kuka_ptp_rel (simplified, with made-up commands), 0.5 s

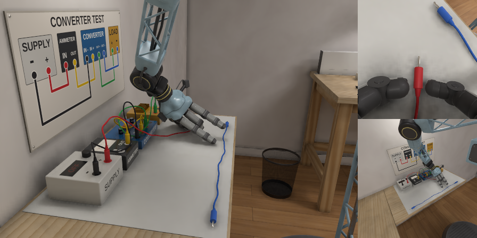R joints -42 92 -40 92 -140 -48 20, 533 -27 9, -43 -45 -78, -81 57 12, 20, tips 0 -23 157, 30 125 157, 0 20 160, -30 124 158. Torso joints 846. Camera 333 932 408, 24 -91 -35, -97 -26 0

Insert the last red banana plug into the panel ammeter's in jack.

PTP_REL {A1 -0.03, A2 -0.04, A3 0.02, A4 0.11, A5 0.03, A6 0.06, A7 -0.03}
GRIP(9.5)
SET_thumb({thumb_x 0.0, thumb_y 5.1, thumb_z -0.5})
SET_middle({middle_x 0.0, middle_y -5.7, middle_z 0.0})
